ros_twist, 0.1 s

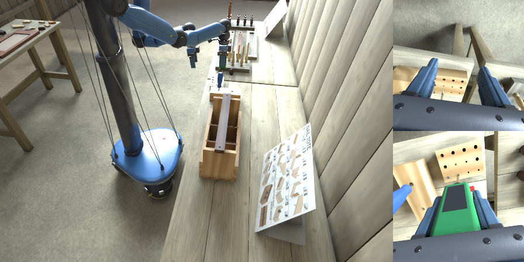R 513 217 197, 3 0 -100, 0 100 0, 46. L 324 238 159, 12 2 -99, 0 100 2, 65. Base. Camera 591 -1240 993, -12 71 -69, 99 16 -1

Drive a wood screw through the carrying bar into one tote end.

right_twist: {linear: {x: 0.002, y: 0.000, z: 0.023}, angular: {x: 0.00, y: 0.00, z: 0.00}}
right_gripper: {position: 0.036}
left_twist: {linear: {x: 0.000, y: 0.000, z: 0.000}, angular: {x: 0.00, y: 0.00, z: 0.00}}
left_gripper: {position: 0.065}
cmd_vel: {linear: {x: 0.000, y: 0.000}, angular: {z: 0.00}}
